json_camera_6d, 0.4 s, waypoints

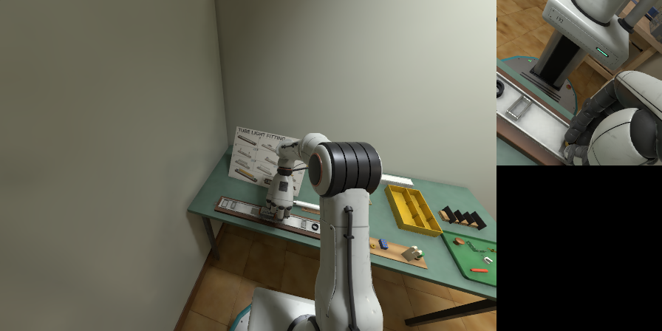R 159 221 800, 1 75 67, -23 65 -72, 2, tips 22 54 176, 33 75 177, 9 79 177, -14 57 94, -30 55 85. Base. Camera 752, 0 -75 -67
{"arm": {"position": [0.159, 0.221, 0.800], "rotation": [0.973, 0.148, -0.179, -0.232, 0.649, -0.725], "gripper": 0.002, "thumb": [0.022, 0.054, 0.176], "index": [0.033, 0.075, 0.177], "middle": [0.009, 0.079, 0.177], "ring": [-0.014, 0.057, 0.094], "little": [-0.030, 0.055, 0.085]}, "base": [0.000, 0.000, 0.000]}

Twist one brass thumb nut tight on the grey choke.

{"arm": {"position": [0.167, 0.230, 0.802], "rotation": [0.458, 0.593, -0.662, -0.889, 0.306, -0.341], "gripper": 0.004, "thumb": [0.022, 0.054, 0.176], "index": [0.035, 0.082, 0.179], "middle": [0.009, 0.079, 0.178], "ring": [-0.014, 0.057, 0.094], "little": [-0.030, 0.055, 0.085]}, "base": [0.000, 0.000, 0.000]}
